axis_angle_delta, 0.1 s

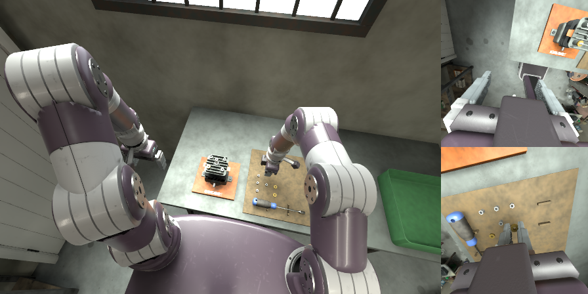R 467 -110 877, 1 0 -100, 100 0 1, 16. L 300 332 1084, -1 0 -100, 0 -100 0, 94. Base. Camera 12 15 1721, 54 11 -84, 21 -98 0

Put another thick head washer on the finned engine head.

right position: -0.3 3.5 3.5; rotation: 0.02 0.97 0.23 0.4; gripper: 0.0
left position: 0.0 0.0 0.0; rotation: -0.47 -0.88 -0.10 0.1
base: 0.0 0.0 0.0
